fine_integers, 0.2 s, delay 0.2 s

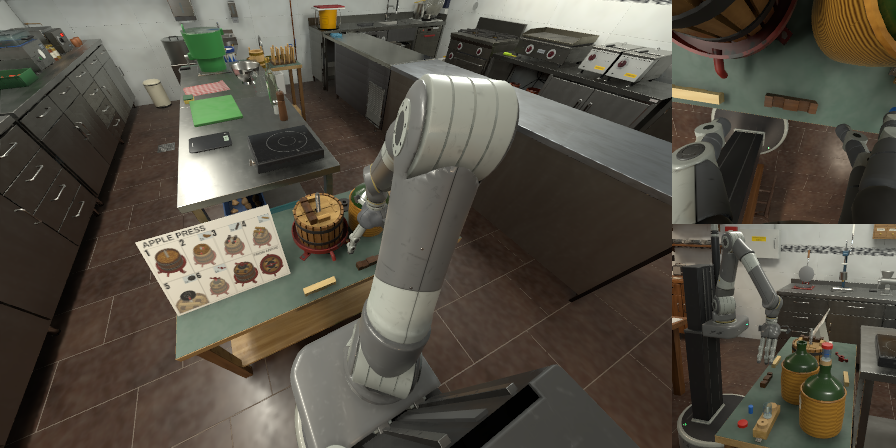R 416 -214 162, -4 0 -100, 9 -100 -1, 146, tips 0 -86 176, 30 125 157, 0 83 178, -30 122 159. Base. Camera 11 123 833, 59 -29 -75, -43 -90 0
41620,-21361,16223,-31319,-1453,596,14574,0,-8555,17602,3034,12467,15700,0,8349,17846,-3034,12214,15934,0,0,0

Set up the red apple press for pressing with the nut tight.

40536,-23060,8307,-31395,345,7,14535,0,-8613,17606,3034,12441,15703,0,8319,17857,-3034,12522,15637,4,0,-6
